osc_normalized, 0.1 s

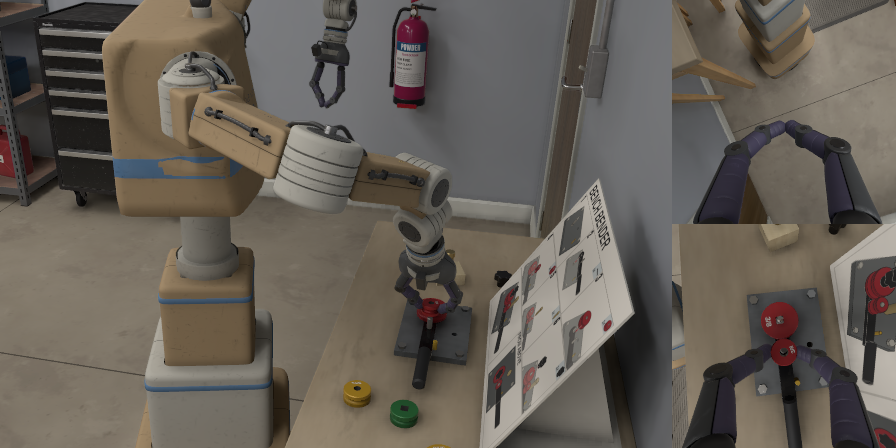R 415 -280 928, 19 40 -90, 90 -43 0, 22, tips 0 -20 145, 0 19 146. L 279 466 1067, -15 -20 -97, -82 58 1, 0, tips 0 8 145, 0 -5 146. Base. Camera 165 -1342 1599, 7 90 -43, 100 -7 1

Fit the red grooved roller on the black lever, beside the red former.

[0.000, 0.002, -0.010, 0.000, 0.000, 0.000, 0.88, 0.000, 0.000, 0.000, 0.000, 0.000, 0.000, 0.000, 0.000, 0.000, 0.000, 0.000, 0.000, 1.00, 0.000, 0.000, 0.000, 0.000, 0.000, 0.000, 0.000, 0.000, 0.000]
